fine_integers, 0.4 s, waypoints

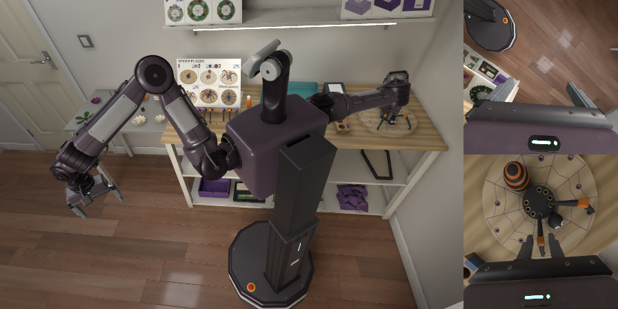R 127 -837 79, 8 -28 -96, -96 -30 0, 31. L 192 587 320, 0 0 -100, 0 100 0, 110. Base. Camera -438 387 1031, 61 -29 -74, -50 -86 -7
12667,-83676,7927,23687,-17436,3506,3092,19185,58716,31956,-4,-31391,17,11000,0,0,0

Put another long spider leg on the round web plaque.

12733,-83740,10647,23691,-17435,3498,3092,19189,58681,31968,-4,-31393,-3,11000,1,-13,-3
